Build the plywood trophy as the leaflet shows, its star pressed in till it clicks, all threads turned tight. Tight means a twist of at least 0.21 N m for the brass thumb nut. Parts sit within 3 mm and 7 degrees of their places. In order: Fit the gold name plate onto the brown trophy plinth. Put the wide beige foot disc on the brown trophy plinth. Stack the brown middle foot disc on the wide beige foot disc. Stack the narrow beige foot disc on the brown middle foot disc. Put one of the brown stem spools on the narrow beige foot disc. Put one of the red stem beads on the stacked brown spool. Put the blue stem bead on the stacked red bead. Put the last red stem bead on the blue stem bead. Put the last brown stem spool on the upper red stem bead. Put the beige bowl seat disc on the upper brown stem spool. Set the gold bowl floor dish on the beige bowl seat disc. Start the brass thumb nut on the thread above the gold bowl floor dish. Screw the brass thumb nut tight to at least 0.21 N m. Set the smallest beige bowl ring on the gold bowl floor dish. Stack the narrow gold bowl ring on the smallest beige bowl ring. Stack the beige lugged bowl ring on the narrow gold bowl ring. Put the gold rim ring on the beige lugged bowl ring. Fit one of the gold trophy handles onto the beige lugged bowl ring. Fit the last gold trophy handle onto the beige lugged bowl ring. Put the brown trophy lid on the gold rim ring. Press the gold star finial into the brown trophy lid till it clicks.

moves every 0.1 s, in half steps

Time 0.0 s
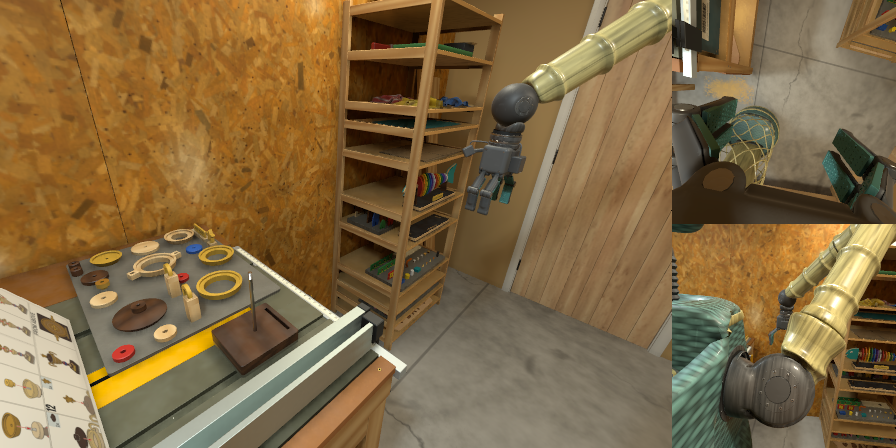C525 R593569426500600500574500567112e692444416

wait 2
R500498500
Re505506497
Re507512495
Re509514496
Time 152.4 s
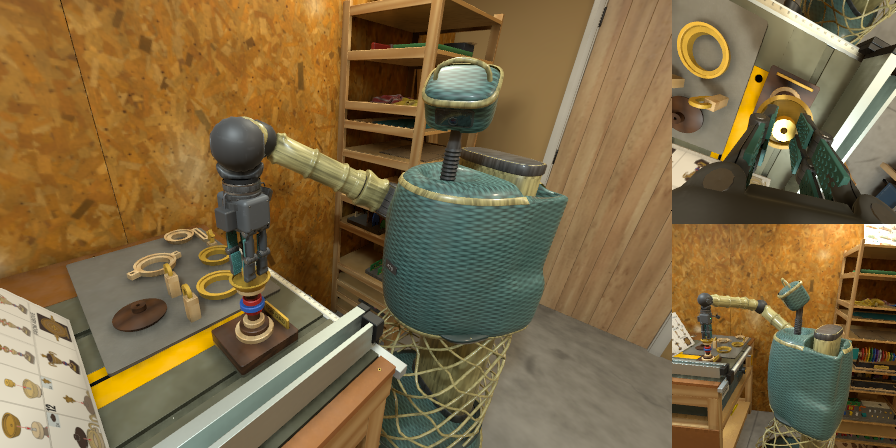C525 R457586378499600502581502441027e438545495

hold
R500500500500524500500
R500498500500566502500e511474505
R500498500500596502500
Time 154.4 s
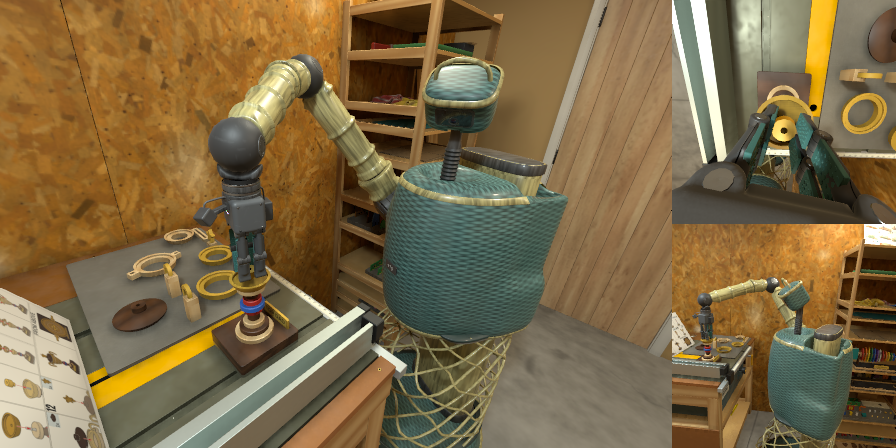C525 R457586378500600501457499590027e473500493

R500498500501610504500e574450471
R500498500501610504500
R500498500501608504500e582456465
R500498500501610504500
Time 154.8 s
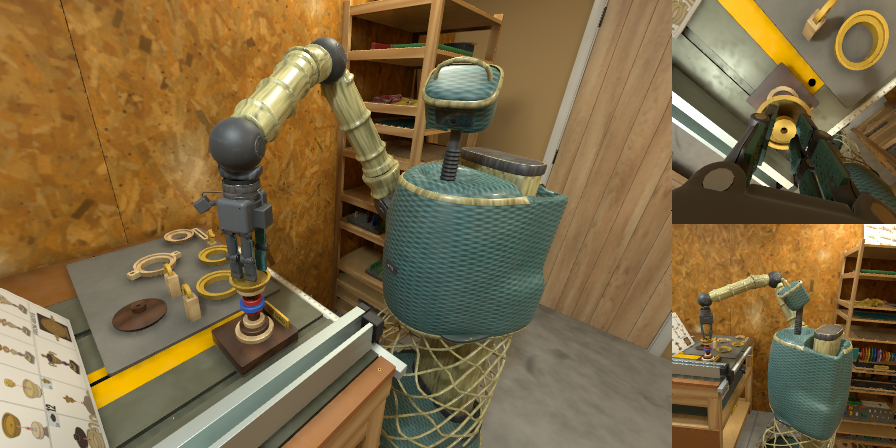C525 R457586378500600502537498593027e489490487

R500498500501610504500e587464458
R500498500501608504500
R500498500499610504500e591474450
R502498500499610504500
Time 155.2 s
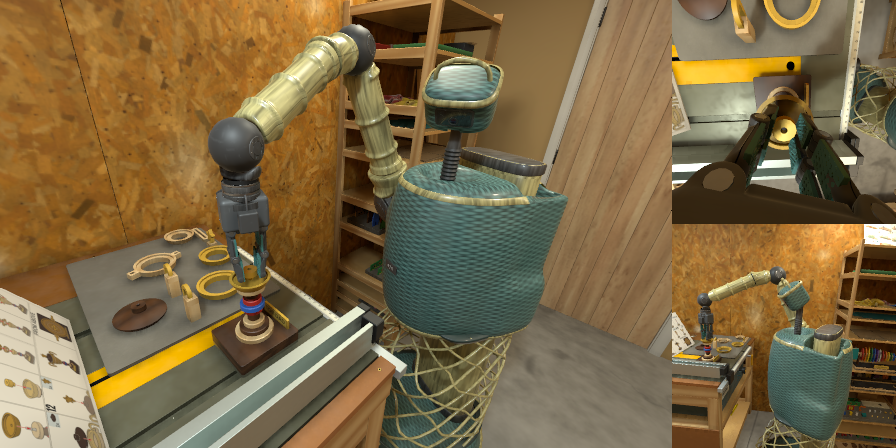C525 R457586378500600502594499535027e507484477

R502498500501608504500e593486443
R500498500501598506500
R500498500501578506500e569496456
R500498500501550504500
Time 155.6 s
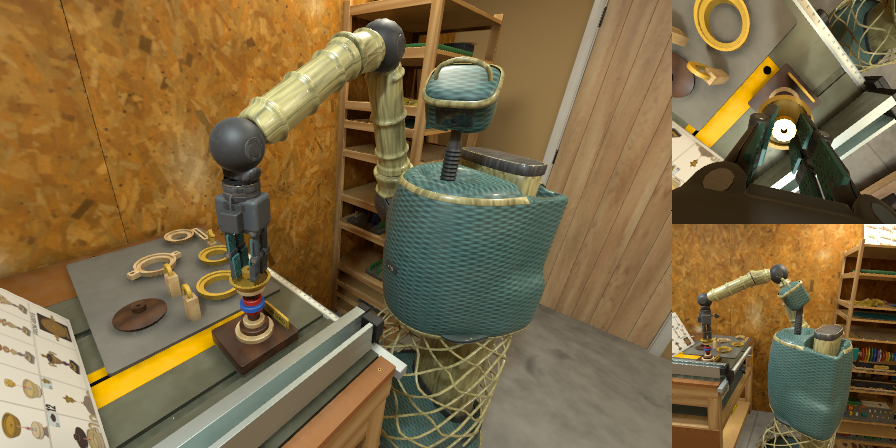C525 R457586378500600502595501470027e524482466

R500498502502522502500
hold
hold
R500498500500500502513
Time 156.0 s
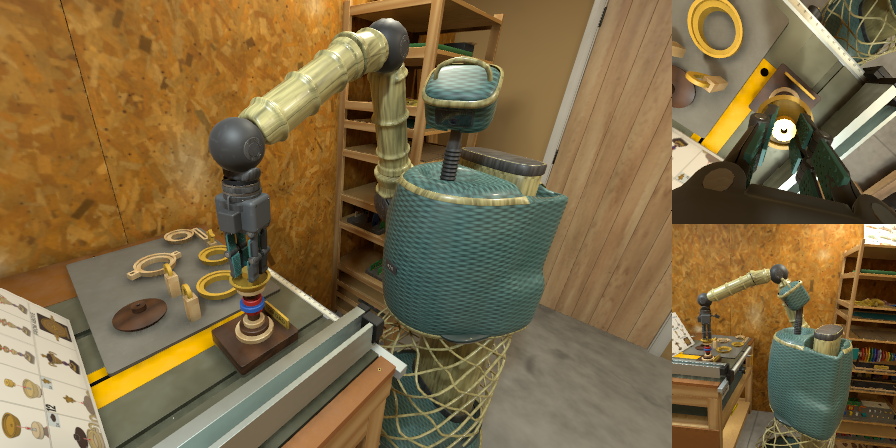C525 R457586378500600502594501465027e526482465

hold
hold
hold
R500500500502492500500
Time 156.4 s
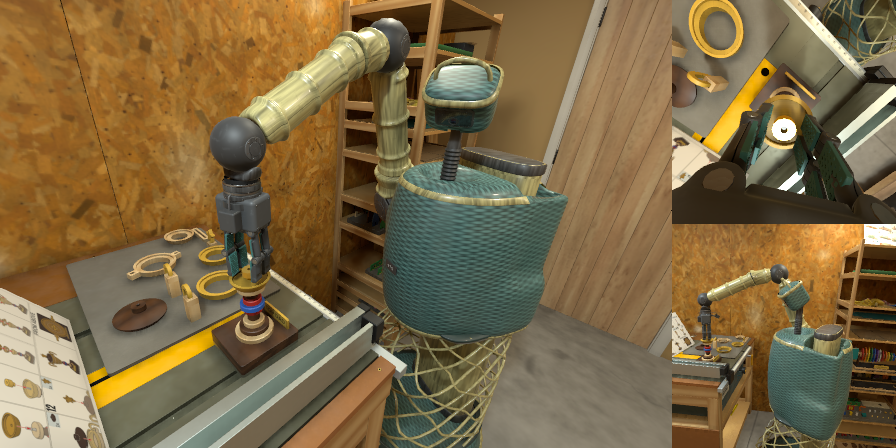C525 R457586378499600502594502465040e526482465

R500500502502478500500
R500500500500452500500
R500500500500418498500e434502547
R500500500501394496500
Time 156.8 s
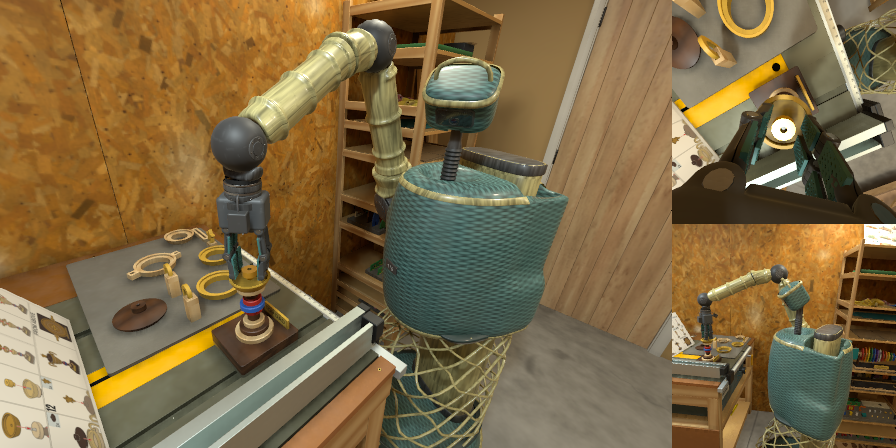C525 R457586378499600502600501500040e519482470

R498500502501386496500e405516559
R500500500502386498500e405522557
R502500500502384498500
R500500500501386496500e412532546
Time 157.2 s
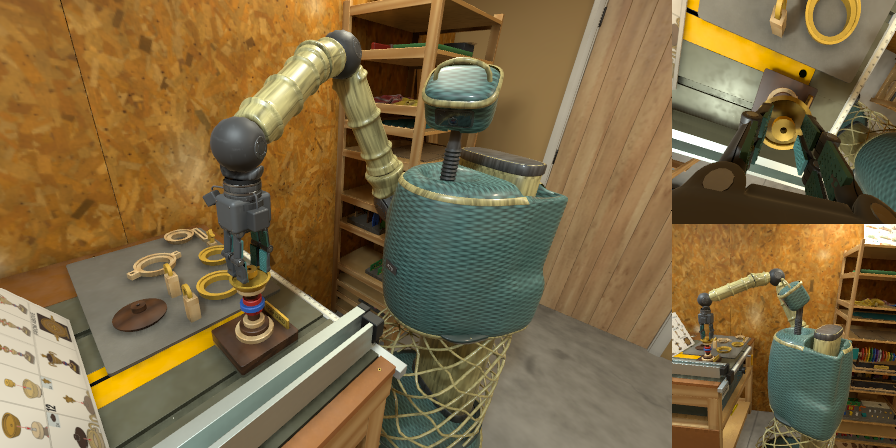C525 R457586379499600503555499584040e499486482

R500500500501386496500e411538542
R500500500500386498500
R500502498500386498500e419546531
R502500498502386498500
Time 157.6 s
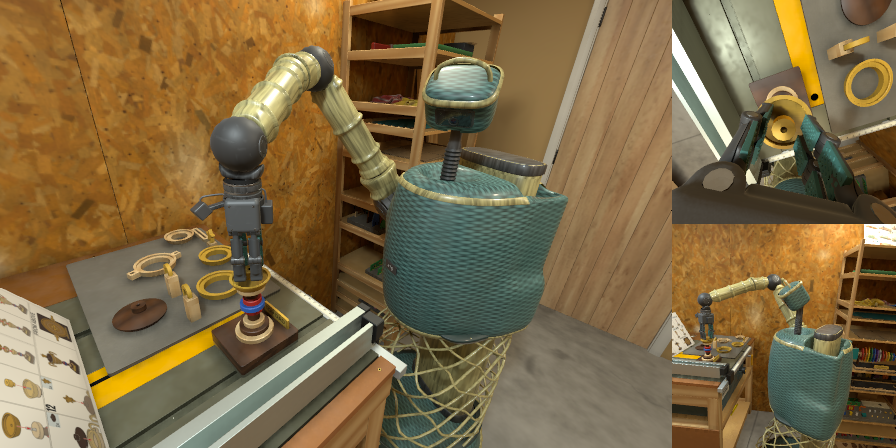C525 R457586378499600502472498596040e481495491

R500502500503386497500e425552522
R502500500503384497500e426556520
R500500500500386498500
R500500498500388498500e442556514
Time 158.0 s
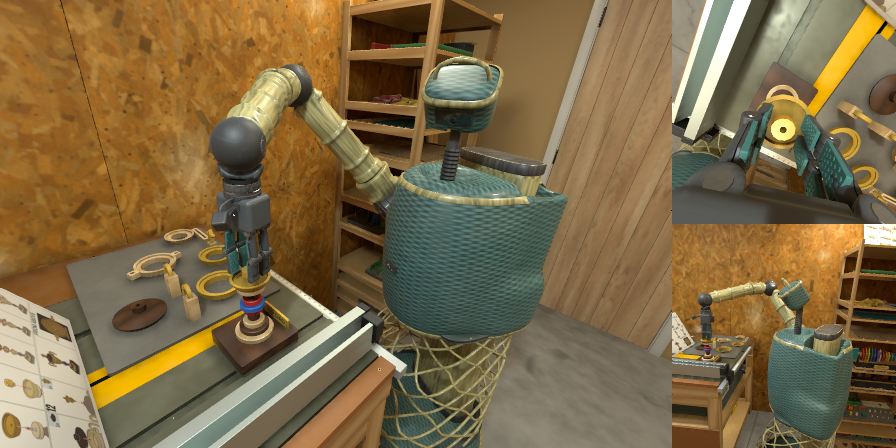C525 R457586378499600502409498541040e466506495

R502500500503386497500
R500502500503386497500e447558507
R500502500500388498500
R500502500500390498500e456552503
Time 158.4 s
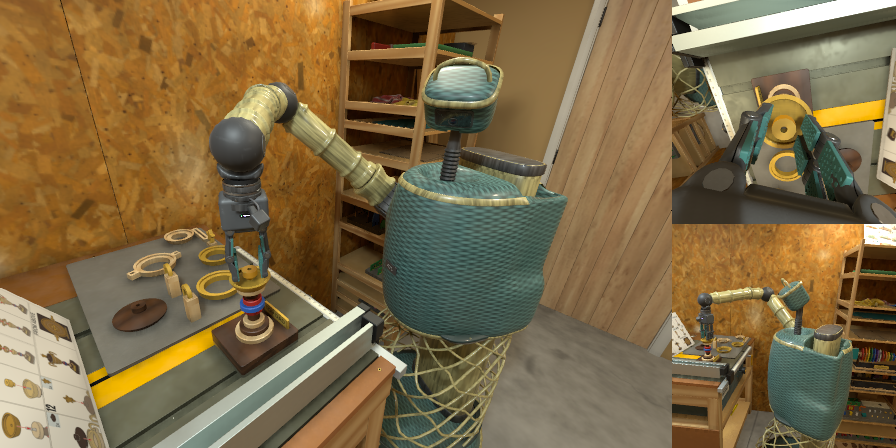C525 R457586378499600502409500458040e454518497

R500500500502390498500e459552499
R500500498502390498500e462552496
R500500498502390498500
R502500500502392498500e468550495
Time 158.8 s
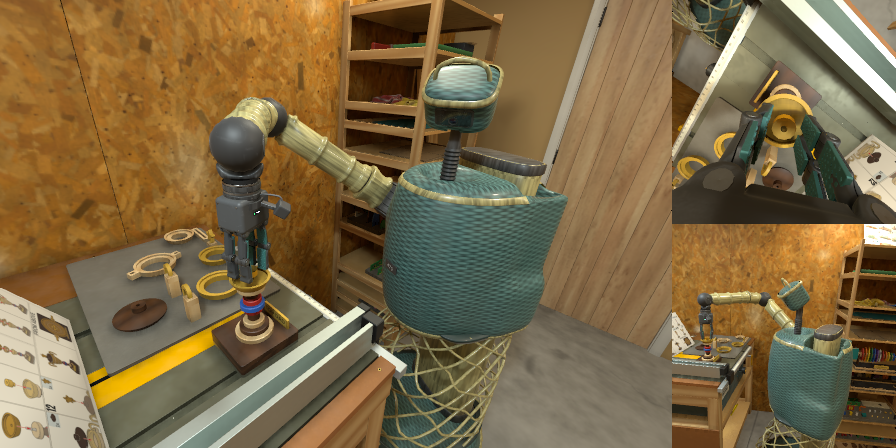C525 R457586378498600502469502405040e446529497

R502502500501392496500
R500502500501390496500e473548494
R500500500502392498500e477544493
R502500500502396498500
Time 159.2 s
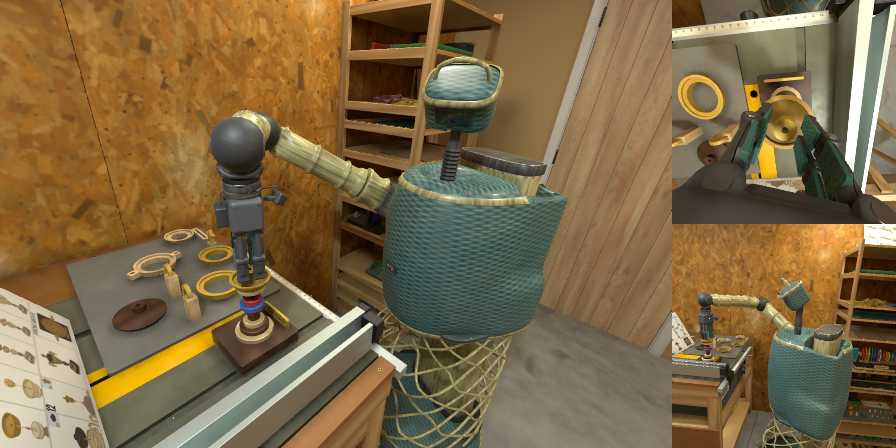C525 R457587378499600502549503413040e440539496

R500500498500412498500e483536492
R500500500500432498460
R500502500500460500500
hold
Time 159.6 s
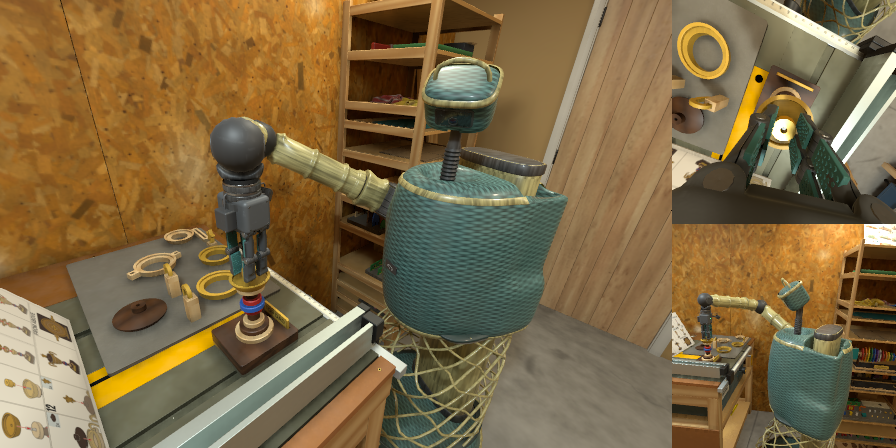C525 R457587378499600502581502441027e438545495

R500500500
R500500502500504500500
R500500502500536500500e504490501
R500500500500578500500e511474505
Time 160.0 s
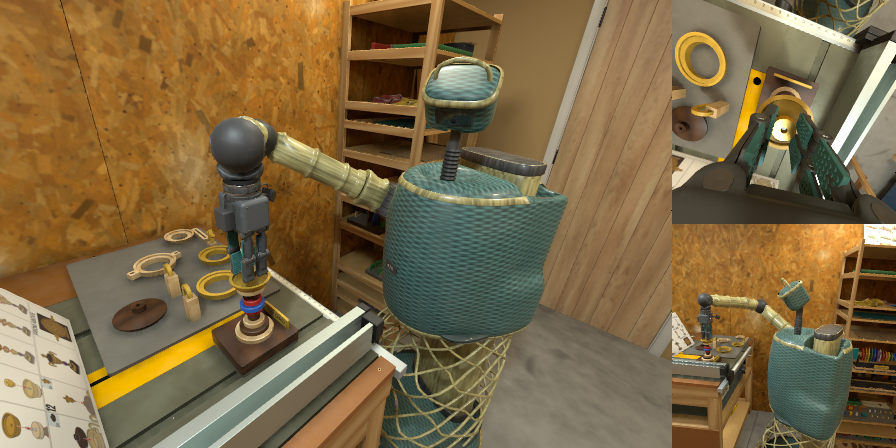C525 R457587378499600502574502433026e438544495

R500500500500602502500e519462506
R500500500499610504500
R500500500499612504500e525452508
R500498500499610504500
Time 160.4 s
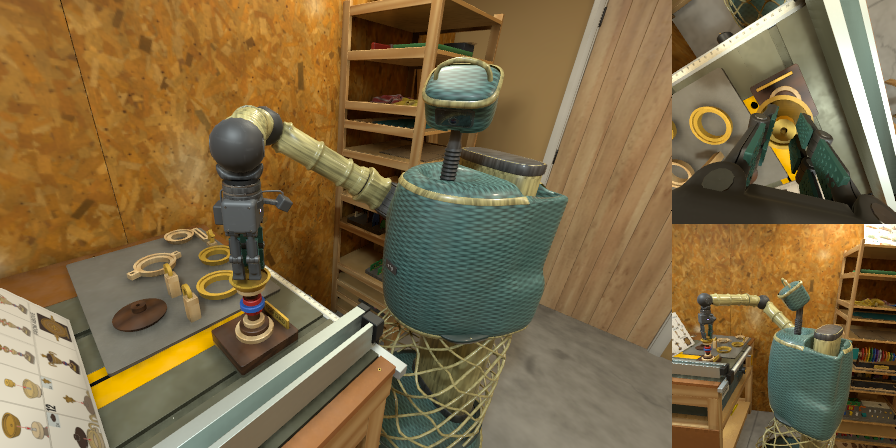C525 R457587378499600502504502400026e443535496

R500498500499610504500e529452506
R500498500499610504500
R500498500499610504500e534450503
R500498500499610504500
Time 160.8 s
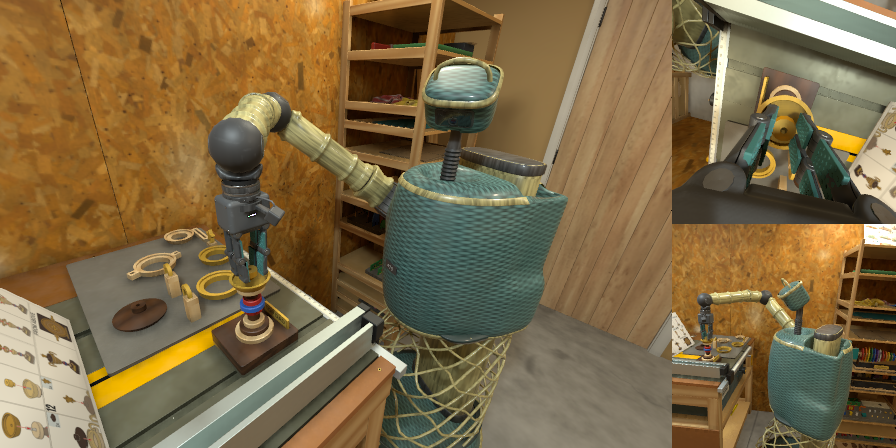C525 R457587378500600502422502437026e449525497

R500498500499610504500e541446501
R500498500499610506500e543448499
R500498500499610506500
R500498500499610504500e551444493
